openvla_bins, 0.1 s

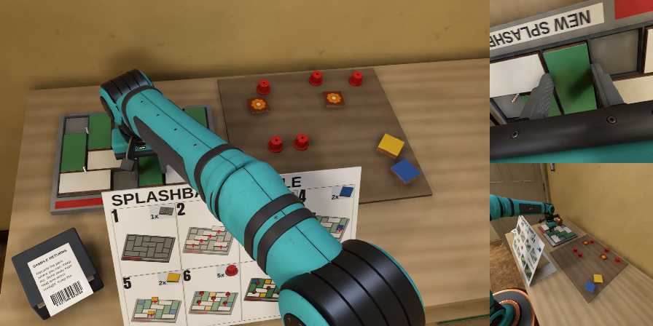R -208 12 1023, 0 58 81, -99 12 -8, 49. Base. Camera 884, 6 -59 -81

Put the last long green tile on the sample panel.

128 128 128 128 128 128 149 128 128 128
